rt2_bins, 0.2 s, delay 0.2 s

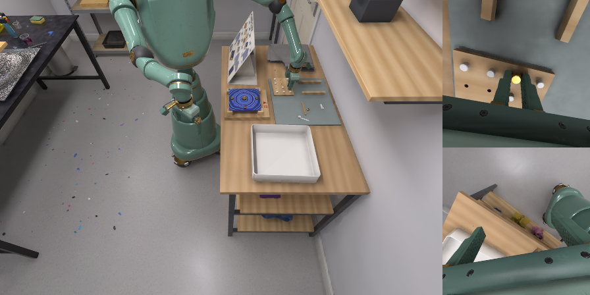R 598 -153 1058, 0 0 -100, -89 -45 0, 110. L 360 554 835, -1 0 -100, 93 -38 -1, 18. Base. Camera 1249 -270 1797, -54 22 -82, 39 92 -2

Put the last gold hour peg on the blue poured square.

0 128 128 128 128 128 128 0 128 128 134 128 128 128 237 128 128 128
